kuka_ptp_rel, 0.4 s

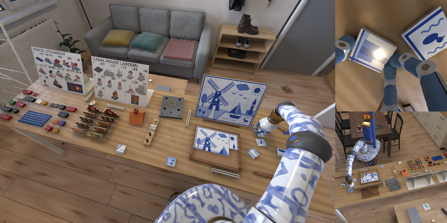R joints -1 73 15 49 -18 59 -139, 686 77 14, 2 -1 -100, -90 45 -2, 34, tips 0 -62 148, 6 2 146, -6 2 146. Torso joints 534. Base. Head 45 54. Camera -8 203 789, 42 42 -81, 71 -71 0

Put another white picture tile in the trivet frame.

PTP_REL {A1 0.13, A2 -1.29, A3 -0.10, A4 1.84, A5 0.10, A6 -0.54, A7 0.75}
GRIP(18.0)
SET_thumb({thumb_x 0.0, thumb_y 4.0, thumb_z 0.7})
